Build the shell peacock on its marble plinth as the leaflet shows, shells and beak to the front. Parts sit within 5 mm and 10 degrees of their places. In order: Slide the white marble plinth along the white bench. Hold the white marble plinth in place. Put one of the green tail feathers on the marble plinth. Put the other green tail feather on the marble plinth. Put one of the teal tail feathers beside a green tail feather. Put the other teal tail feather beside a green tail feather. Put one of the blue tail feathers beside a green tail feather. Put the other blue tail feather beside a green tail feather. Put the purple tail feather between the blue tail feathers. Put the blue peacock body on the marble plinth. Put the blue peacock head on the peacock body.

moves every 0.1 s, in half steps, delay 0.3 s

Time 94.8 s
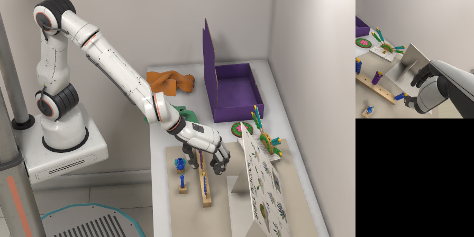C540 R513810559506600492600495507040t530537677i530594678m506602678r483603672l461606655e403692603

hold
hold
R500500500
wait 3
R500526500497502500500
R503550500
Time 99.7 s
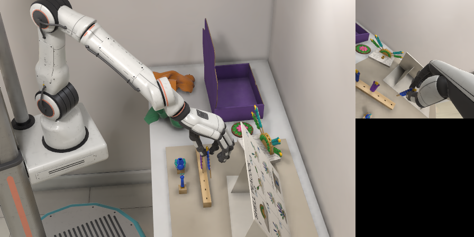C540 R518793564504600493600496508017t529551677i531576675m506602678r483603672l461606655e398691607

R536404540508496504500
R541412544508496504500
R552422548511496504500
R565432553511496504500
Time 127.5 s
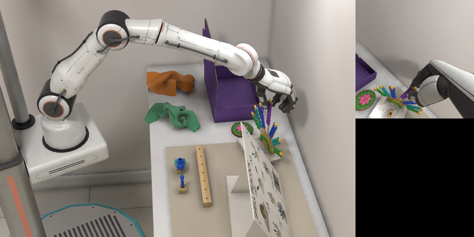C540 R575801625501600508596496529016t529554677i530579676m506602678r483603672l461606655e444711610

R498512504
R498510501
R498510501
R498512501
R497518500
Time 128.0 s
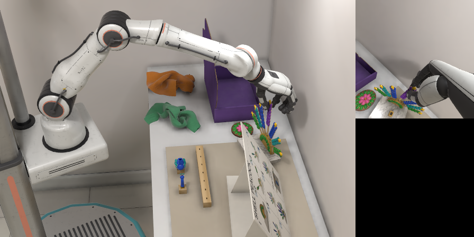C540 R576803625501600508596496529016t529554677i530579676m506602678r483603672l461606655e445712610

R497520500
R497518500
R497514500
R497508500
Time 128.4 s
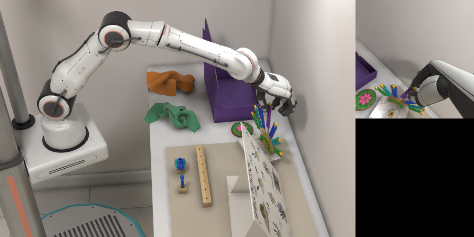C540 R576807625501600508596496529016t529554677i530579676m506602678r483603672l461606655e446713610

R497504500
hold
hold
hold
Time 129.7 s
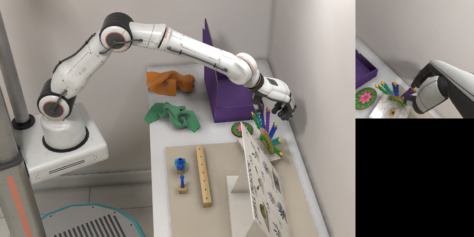C540 R575810625501600508596496529037t536539676i528591676m506602678r483603672l461606655e446713610

hold
hold
R496472498
R493446498500498500500
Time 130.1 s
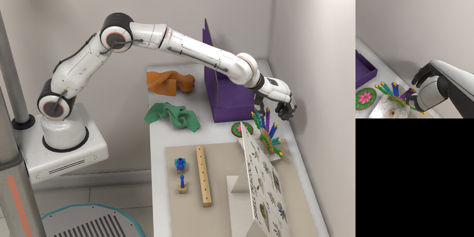C540 R576810625501600508596496529040t530541677i530602678m506602678r483603672l461606655e447713610

R479422497500492497500
R457422499500482497500
R437434503502472496500
R424458506503466495500
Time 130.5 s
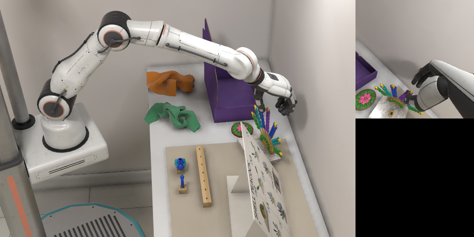C540 R574800625502600508595496531040t530541677i530602678m506602678r483603672l461606655e443710610

R418476508503464495500
R418484511503462495500
R416492512503462495500
R415498513505462496500
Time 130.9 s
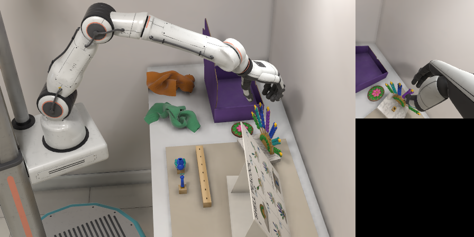C540 R559790626505599509585490552040t530541677i530602678m506602678r483603672l461606655e431702608

R416502515503462497500
R415508516503462497500
R417514516503464497500
R417520516503462497500
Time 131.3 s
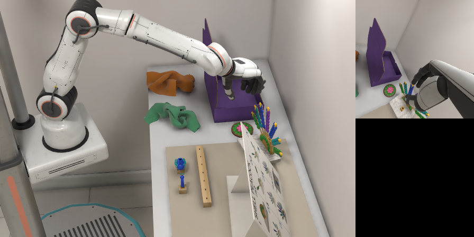C540 R542789629508599512566485574040t530541677i530602678m506602678r483603672l461606655e421698608

R414526519503462495500
R416530520503462495500
R414536522503462497500
R417542522503462497500
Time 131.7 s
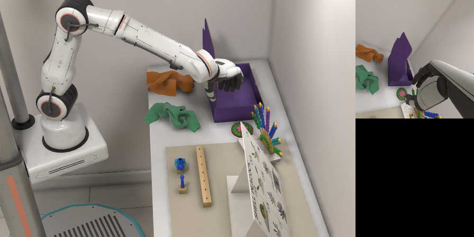C540 R524793633510598516542481589040t530541677i530602678m506602678r483603672l461606655e415695608

R414550524502462496500
R418552526502464496500
R416556528503462497500
R424556524503466497500
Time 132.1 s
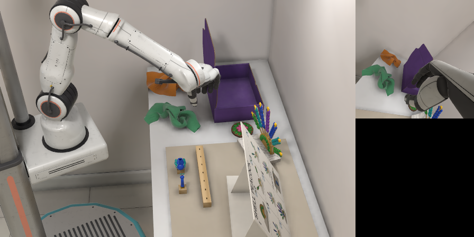C540 R506801638510598520515479597040t530541677i530602678m506602678r483603672l461606655e412694608

R452538517502478499500
R479516507
hold
hold
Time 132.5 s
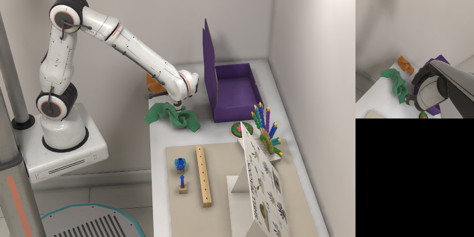C540 R492812643509597523492478597040t530541677i530602678m506602678r483603672l461606655e412694609

hold
hold
R498500501500498500500
hold
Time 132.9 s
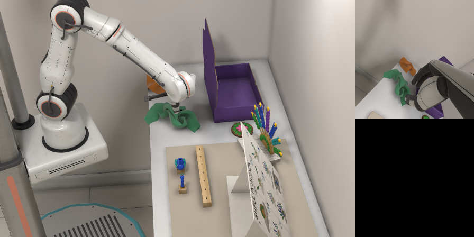C540 R491812643508597523492478597040t530541677i530602678m506602678r483603672l461606655e413694609

R499500498
R499500498
hold
hold
B499498500
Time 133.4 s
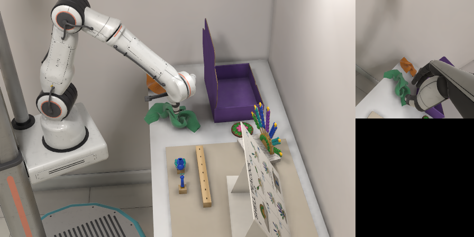C540 R491813643508597523491478597040t530541677i530602678m506602678r483603672l461606655e413695609

B496491500
B493482500
B489472500
B485463500
B481455500
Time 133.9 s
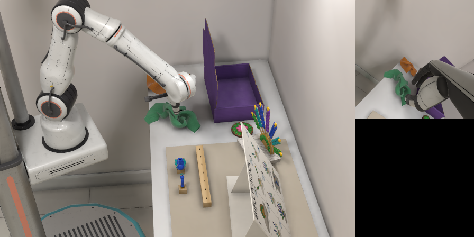C540 R491813641508597523491478597040t530541677i530602678m506602678r483603672l461606655e414694605

B479450500
B477445500
B475441500
B474438500
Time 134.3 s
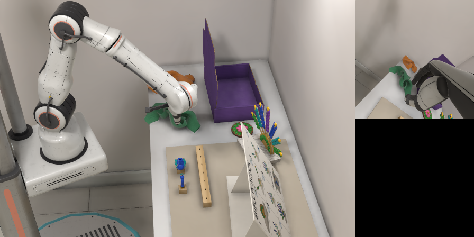C540 R492813622508597523491478597040t530541677i530602678m506602678r483603672l461606655e415694585

B474438499
B475437499
B476442500
B478446500
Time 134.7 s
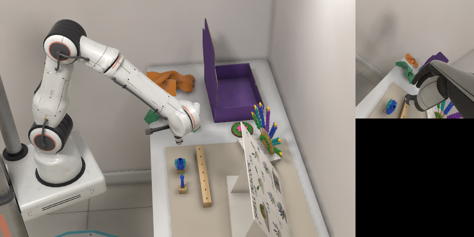C540 R494813594508597523491478597040t530541677i530602678m506602678r483603672l461606655e417695556

B480451500
B482457500
B485465500
B489473500
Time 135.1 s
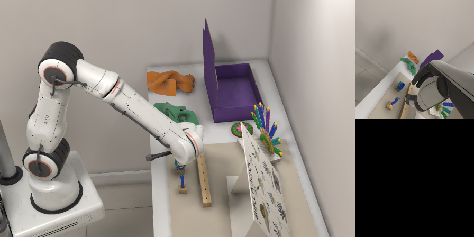C540 R496813566508597523491477597040t530541677i530602678m506602678r483603672l461606655e418695530

B493483500
B497492500
hold
hold
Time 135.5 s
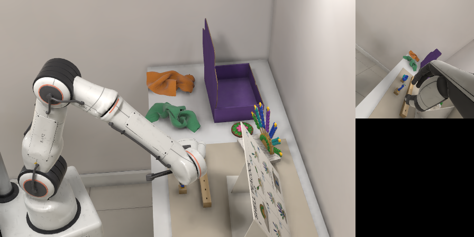C540 R497813550508597524491477597040t530541677i530602678m506602678r483603672l461606655e419695516

hold
hold
R497512537
R494526575
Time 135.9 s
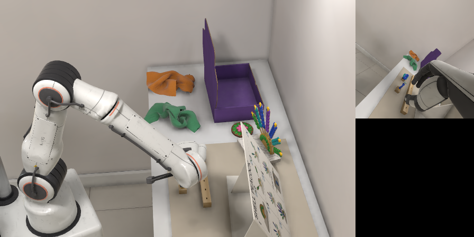C540 R497813550508597523491478597040t530541677i530602678m506602678r483603672l461606655e419695516

R492534594
R493532592
R493530589
R493528589
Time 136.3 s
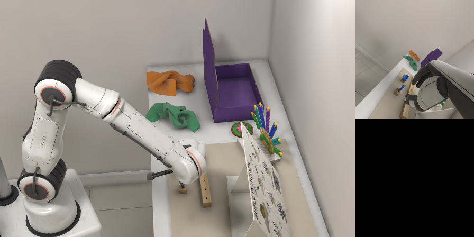C540 R496817560507597523491478597040t530541677i530602678m506602678r483603672l461606655e421695519

R491530590
R492530587
R494530568
R496524545
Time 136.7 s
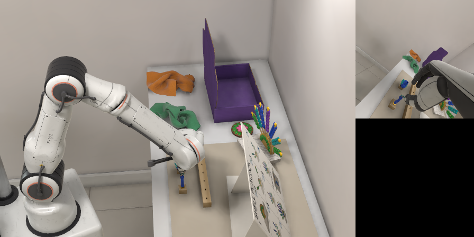C540 R495824579507597522491479597040t530541677i530602678m506602678r483603672l461606655e425697525

R496516524
R498506510
R498500501
hold
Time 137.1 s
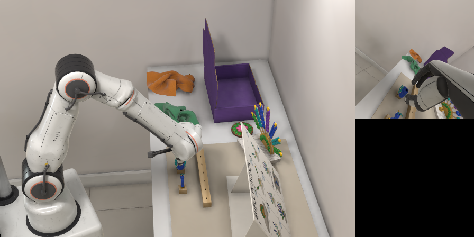C540 R494830593507597522491479597040t530541677i530602678m506602678r483603672l461606655e429699529

hold
hold
R500508500500502500500
R500518500
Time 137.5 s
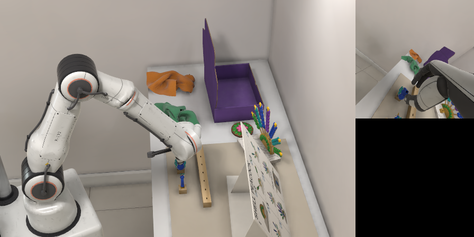C540 R494830594508597523491478597040t530541677i530602678m506602678r483603672l461606655e429699529

R498530501
R500536503
R500532503
R501520502
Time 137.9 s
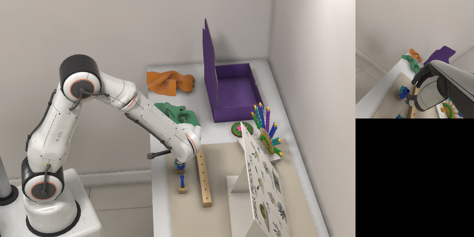C540 R494834594508597523492478597040t530541677i530602678m506602678r483603672l461606655e432700530

R500510500
R500504500
R497502500
hold
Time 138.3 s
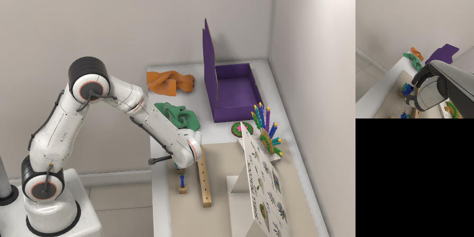C540 R495840594507597523492478597040t530541677i530602678m506602678r483603672l461606655e436703531

hold
hold
Rt500516499i501493501m499492502r498493502l499488500
Ri502492501r497492502
Rm499492502l499488500
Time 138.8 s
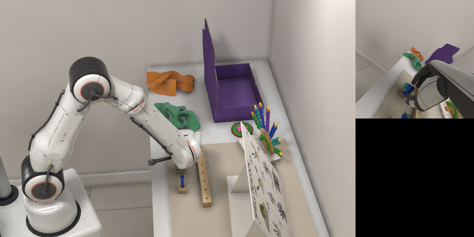C540 R494840595508597523492478597040t530541677i530602678m506602678r483603672l461606655e436703532

Ri500493500m500492501r500492501l500490500
Ri499493500m500491500r501491500l501491500
Ri499493500m501490499r502490500l502493500
Ri500493500m501489498r502489498
